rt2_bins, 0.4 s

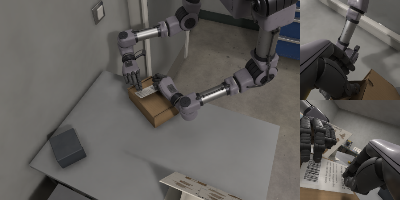R 398 -15 108, -7 65 -75, 12 76 64, 0, tips 14 39 123, 21 49 125, 5 49 125, -12 42 60, -27 38 55. L 314 -17 104, 49 -70 -53, 1 61 -80, 28, tips 15 -24 124, 22 -67 125, 5 -67 125, -11 -40 66, -27 -37 59. Base. Camera 508 776 1012, -12 -61 -78, -97 25 -5

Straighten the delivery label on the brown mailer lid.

0 126 130 118 128 128 128 255 128 128 128 128 128 128 128 128 128 128 128 128 128 128 128 128 128 128 128 128 128 167 128 127 128 128 128 128 128 128 128 128 128 128 128 128 128 128 128 128
